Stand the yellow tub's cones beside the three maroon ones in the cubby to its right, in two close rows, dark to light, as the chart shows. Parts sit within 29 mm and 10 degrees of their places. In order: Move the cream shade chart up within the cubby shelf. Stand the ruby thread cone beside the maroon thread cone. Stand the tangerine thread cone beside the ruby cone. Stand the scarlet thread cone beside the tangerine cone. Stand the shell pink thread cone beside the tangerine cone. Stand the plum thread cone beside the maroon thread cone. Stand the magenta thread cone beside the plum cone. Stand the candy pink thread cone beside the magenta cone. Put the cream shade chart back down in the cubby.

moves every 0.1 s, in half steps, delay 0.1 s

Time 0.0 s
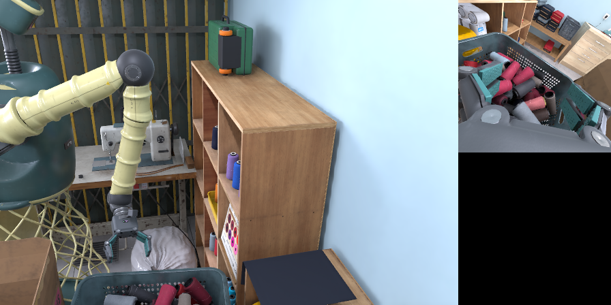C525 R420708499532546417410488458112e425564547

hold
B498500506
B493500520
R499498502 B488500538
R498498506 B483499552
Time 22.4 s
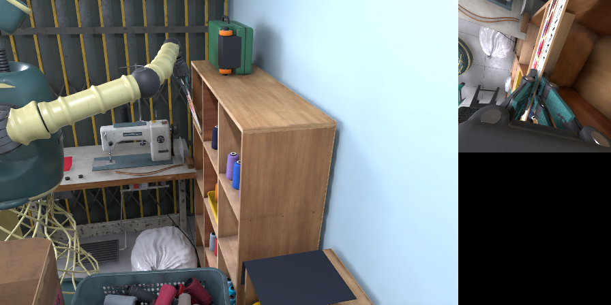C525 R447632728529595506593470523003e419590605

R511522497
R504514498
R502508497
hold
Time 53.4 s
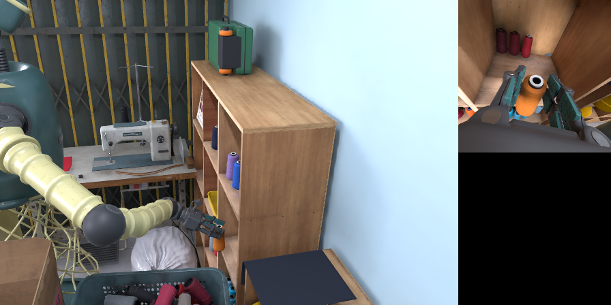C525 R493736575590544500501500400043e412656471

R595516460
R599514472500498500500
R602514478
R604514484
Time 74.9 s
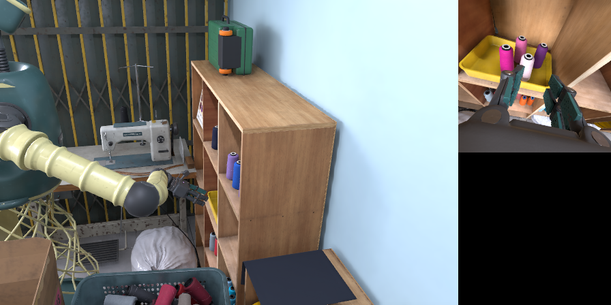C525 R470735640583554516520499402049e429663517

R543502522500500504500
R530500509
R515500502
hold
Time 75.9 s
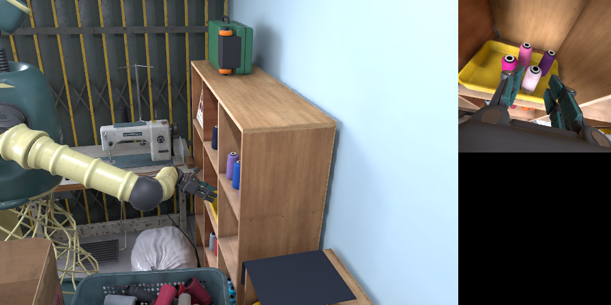C525 R480736646581556516520499402049e431662524

hold
R512512503500500500513
R527526505
R541538509502500501500
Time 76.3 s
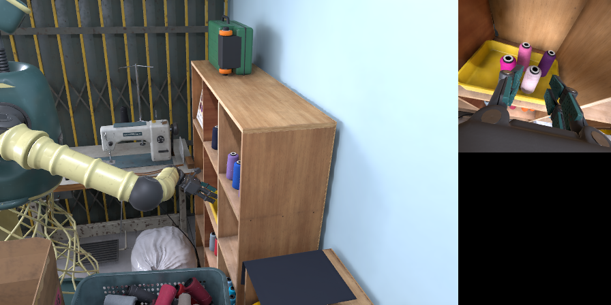C525 R482738646581556516519499402060e430663524

R549540511
R548536510
R541528506
R529520506
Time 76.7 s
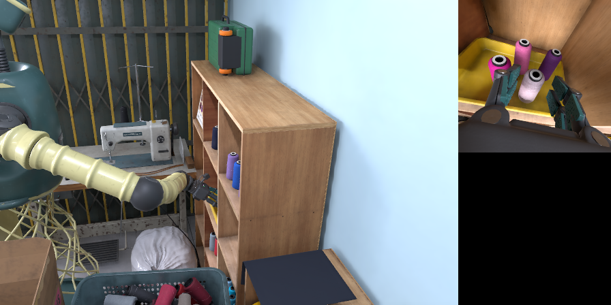C525 R492746648581556516519500402062e430666529

R518514504
R511508502
hold
hold
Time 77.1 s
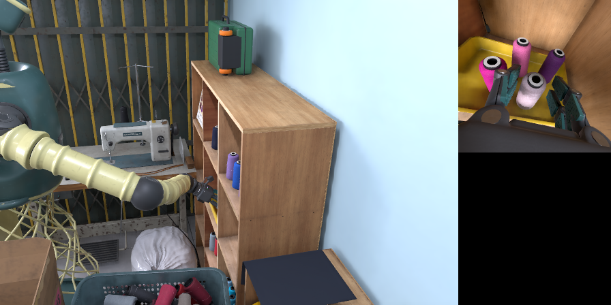C525 R496749649581556516519500402062e429667532

hold
R500498500500500500468
hold
hold
hold
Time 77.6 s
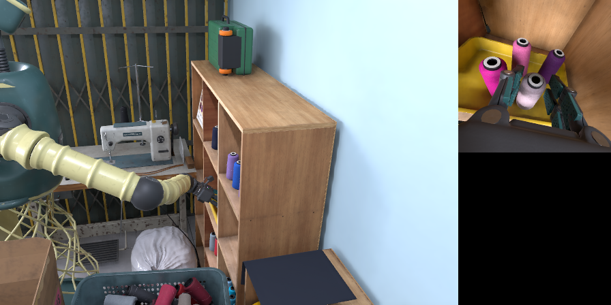C525 R496748649581556516519500402043e430667532

hold
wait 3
R502482501
R503460502498500499500
R506440501
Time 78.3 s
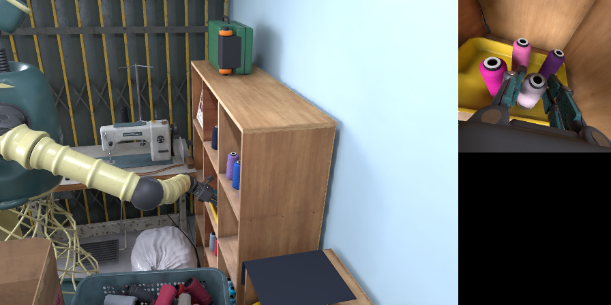C525 R496747649581556516519500402043e430666531

R502432501
R475440494
R443460486
R418480478500502500500
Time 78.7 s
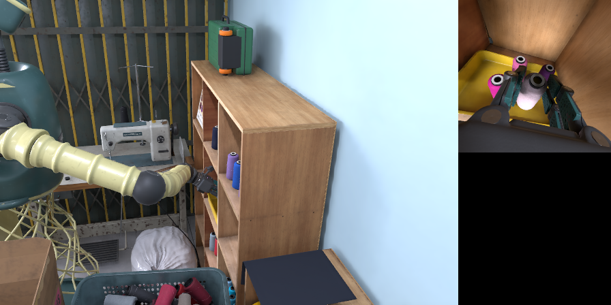C525 R495734649581556516520500402043e432659528

R404494474
R404502462500504500500e487520459
R415502443
R446502420500504500500
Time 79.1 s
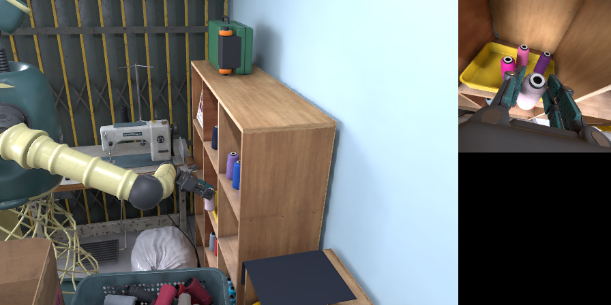C525 R475731642581556515518500402043e431660520

R477506404500506500500
R503508396
R518508394500504500500
R527504395500506500500
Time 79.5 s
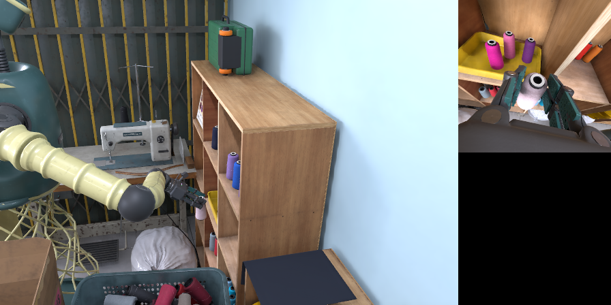C525 R468732623582556513515500401043e427659502

R529504396
R531506397498504499500
R536506400498504499500
R545508403500506500500e466484430
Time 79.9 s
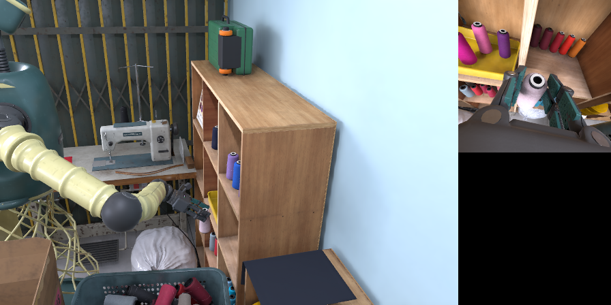C525 R475733600582556510512500401043e421654484

R552510408e466486437
R560512415500504500500
R570510421500504500500
R580512432500504500500
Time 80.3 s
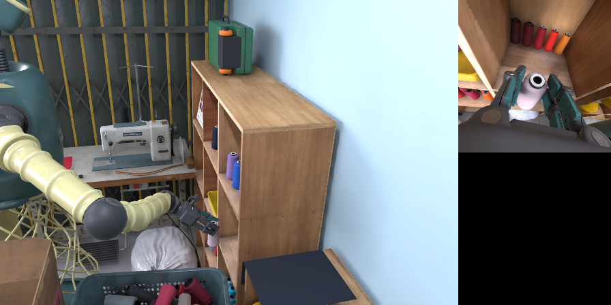C525 R486736580582556507509500400043e414650470

R586514440500504500500
R591516451
R596514458498502499500
R597514468500502500500
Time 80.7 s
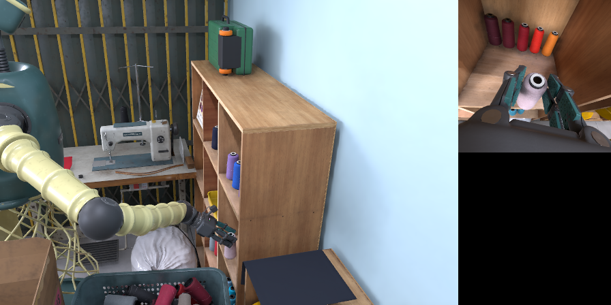C525 R505739566583556505506500400043e413648468

R600516475500502500500
R600516479
R596516481500502500500
R585514484e518514539
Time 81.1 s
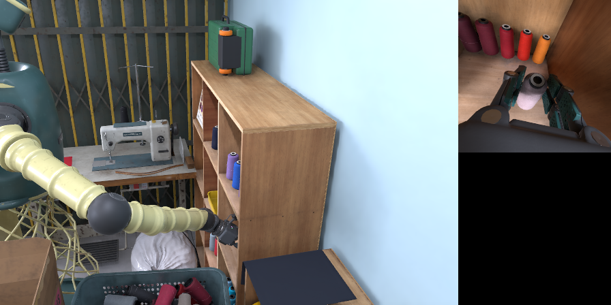C525 R527743559583556504505500400043e417648475

R569510486
R547506492
R528502496498502499500
R512500500
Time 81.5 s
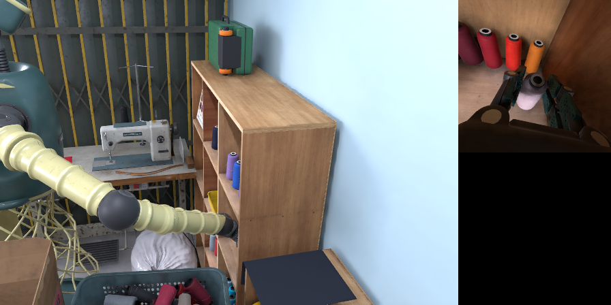C525 R543746556583556503504500400043e421651482

hold
hold
hold
R499500502
hold
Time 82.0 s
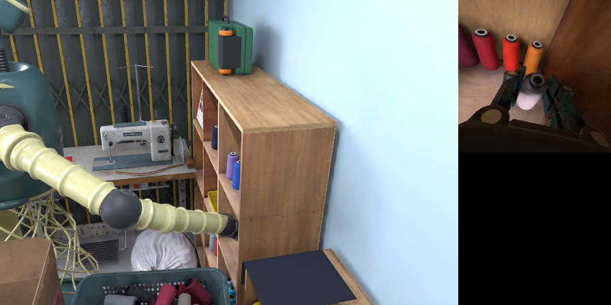C525 R544746555583556502503499400043e422651484

R500500504
hold
R499498502
hold
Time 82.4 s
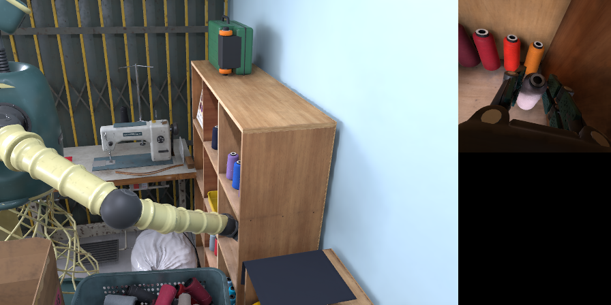C525 R545746556583556502503499400043e422651484

hold
R516500501502500501500
R532504501
R543504503
R545504504
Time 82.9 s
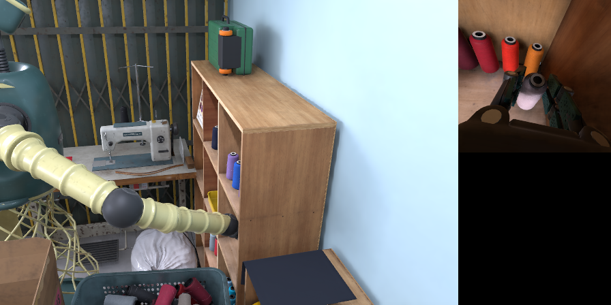C525 R548746556582557503503500400043e423651487

R543502503
R538504502
R525510501
R508514502
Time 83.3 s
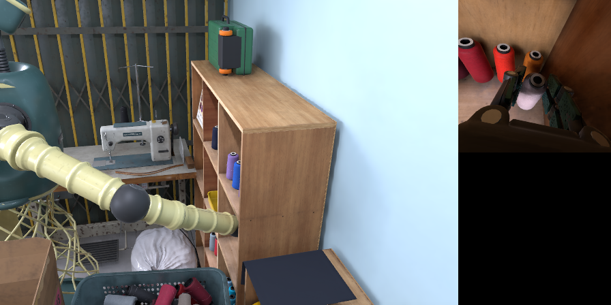C525 R558748556582557503503500400043e426653495

R500508500
hold
hold
R500502500500500500510
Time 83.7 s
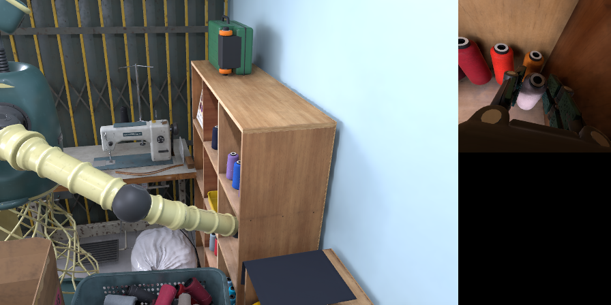C525 R559749556583556503503500400043e426654497

R500502500500500500506
hold
hold
hold
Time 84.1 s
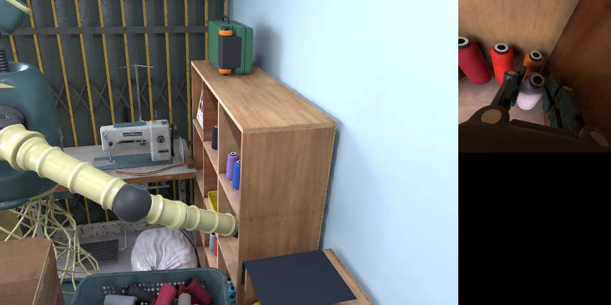C525 R559749557583556503503500400044e427654497

hold
hold
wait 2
R500498500
R500496500
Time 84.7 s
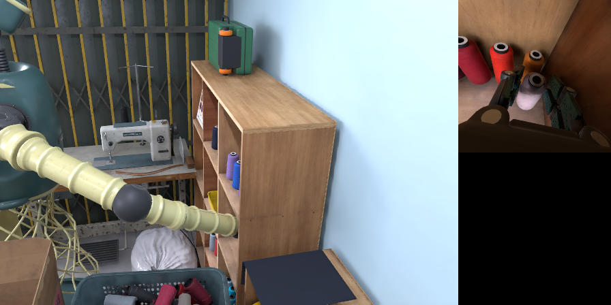C525 R559749556583556503503500400049e426654497

hold
hold
hold
R479492499
R458486500
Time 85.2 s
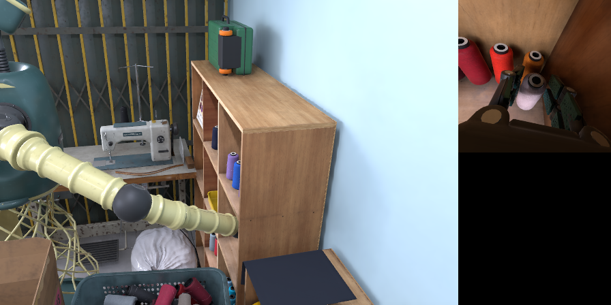C525 R559749556583556503503500400049e426654497

R442478499
R431476502500498500500
R418478508
R404480514
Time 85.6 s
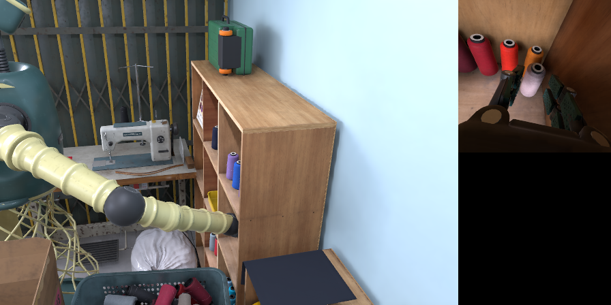C525 R547745556583556503504500400049e423650486

R397482519
R394484524500498500500
R393484526
R394484527500498500500
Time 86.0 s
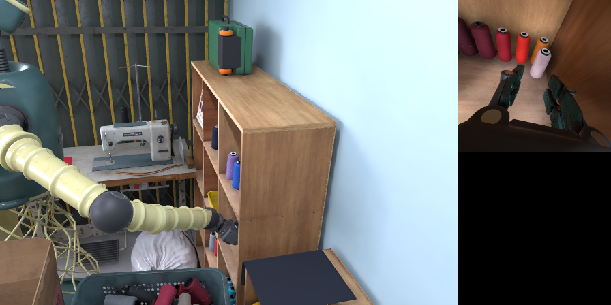C525 R525741560583556504505500400049e417648474

R396486535e478506470
R399488541500498500500
R402488552500496500500
R408488561
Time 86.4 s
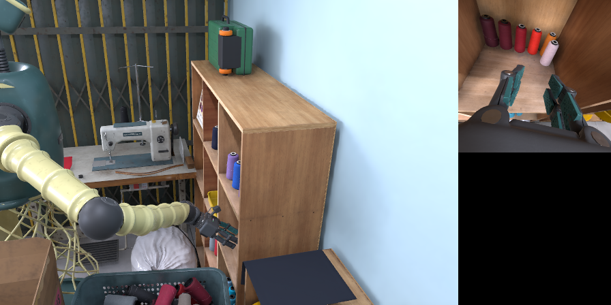C525 R503738567583556505506500400049e413648467

R416490573500498500500
R424492582500496500500
R433494590500496500500
R441496595
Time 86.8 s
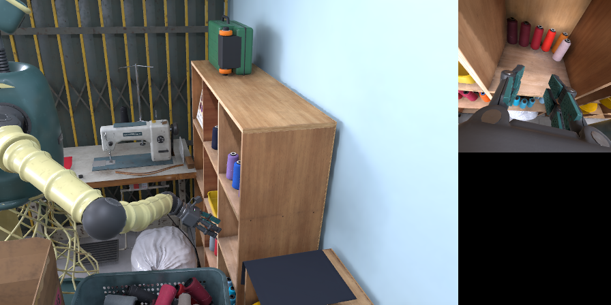C525 R484735582582556507509500400049e415651471

R453496600500496500500
R462498604e530530577
R468498605500496500500e529530583
R474500608500496500500e527528589
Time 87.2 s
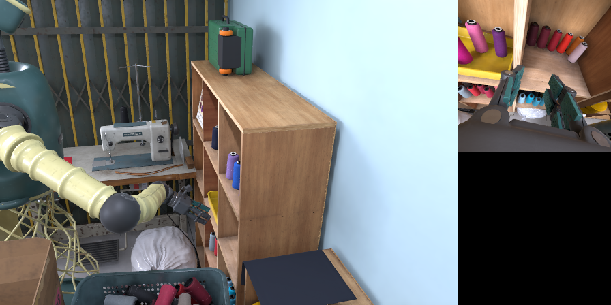C525 R474735603582556509511500401049e422656487

R488500608500496500500
R507502603500496500500
R543502587500496500500
R575502569
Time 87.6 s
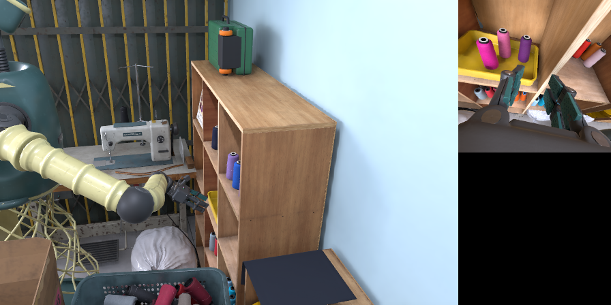C525 R471735626582556511514500401049e427661507

R594502546500498500500
R599502530
R591502520
R575500516503496499500
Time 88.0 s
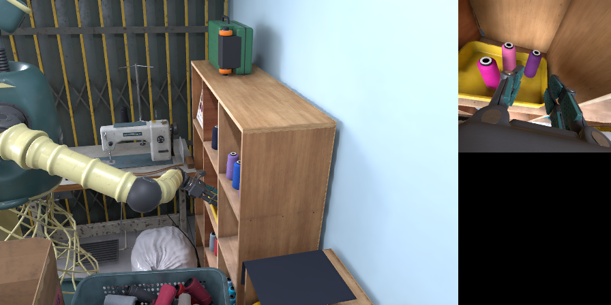C525 R490736638582556512515500401049e431660519

R552500511
R533498504
R516500501500500500500
hold
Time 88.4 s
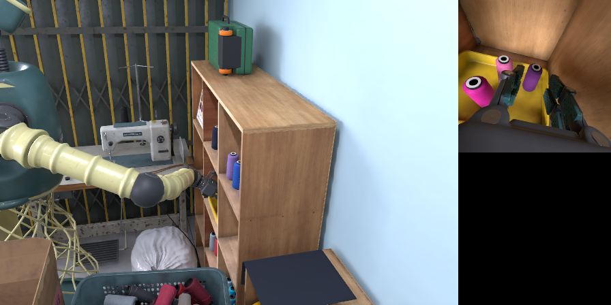C525 R502736641582556514516501401049e432658524

hold
hold
hold
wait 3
R513512501498500499513
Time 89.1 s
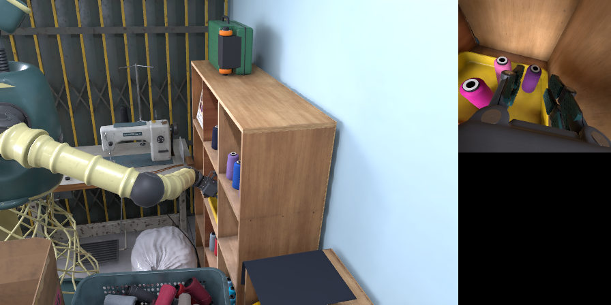C525 R503736641582556514516501401049e432658524

R529524506
R540536511
R548540510
R547536508
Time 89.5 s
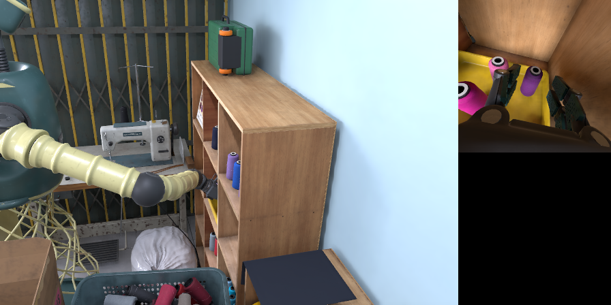C525 R509741642582556513516500401062e432661528

R541528509
R529520506
R518514504
R511506502
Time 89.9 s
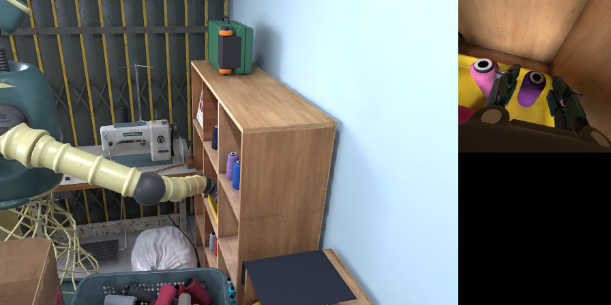C525 R518748643582556513516500401062e431664535

hold
hold
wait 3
R499500502
hold
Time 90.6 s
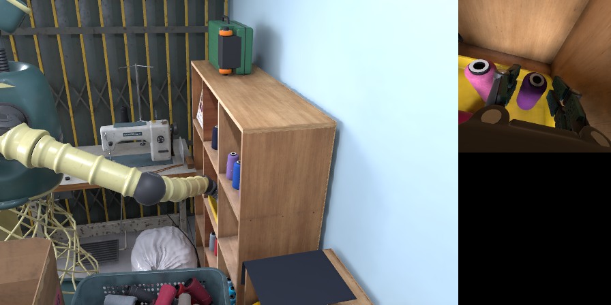C525 R519749644582556513516500401062e431664536

hold
R500498500
hold
R500498500500500500468
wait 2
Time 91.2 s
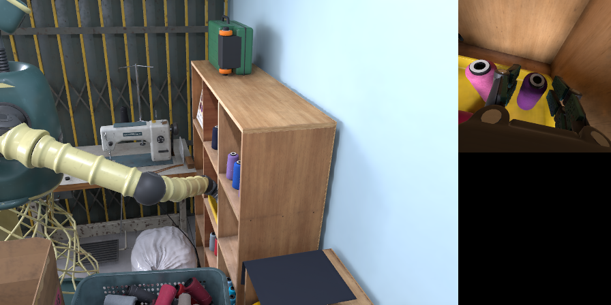C525 R519748644582556513516500401061e431664536

hold
hold
hold
R497482501
R493462500
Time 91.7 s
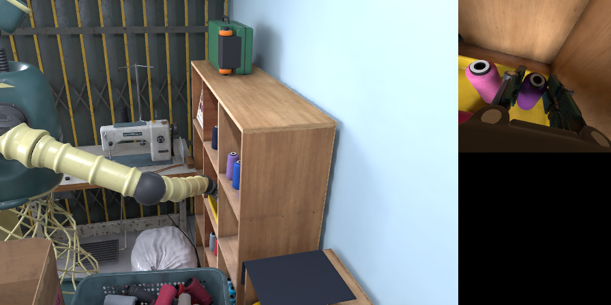C525 R519748644582556513516500401043e431664536

R472446492e507478466
R447444486
R429448482
R418458480
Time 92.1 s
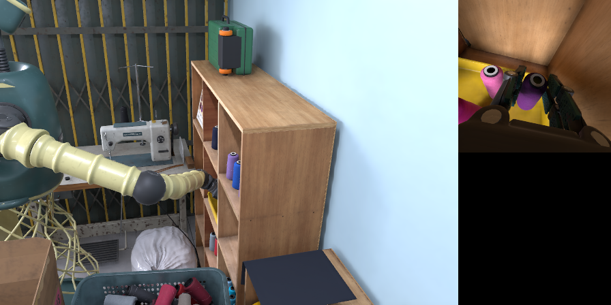C525 R513738642582556514516500401043e432659529

R408476478
R402486475
R400496476
R399500473
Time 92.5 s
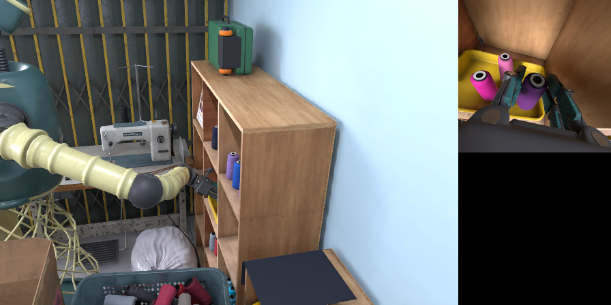C525 R493732637582556514517500401043e431657518

R405502460500500500500
R418504443500498500500
R448506421e476502420
R479506405500498500500e471494405
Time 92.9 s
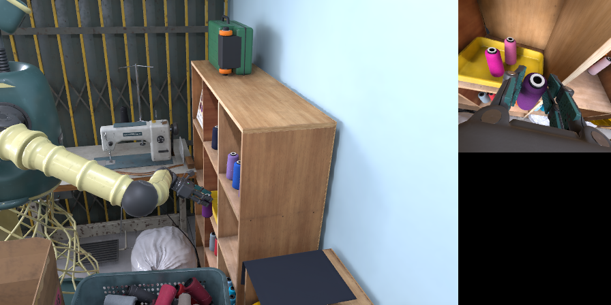C525 R473732628582555514517500402043e429658507

R511508399500496500500
R530510401
R545510408499496502500
R559512416
